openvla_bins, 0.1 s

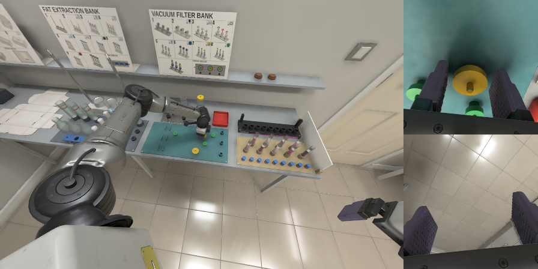R 329 194 249, 0 58 81, 57 67 -48, 94. L 6 0 869, 0 58 81, 31 -77 55, 53. Head 55 54. Camera 1515, 0 -58 -81

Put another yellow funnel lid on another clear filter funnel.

128 128 128 128 128 128 255 128 128 128 128 128 128 103 128 128
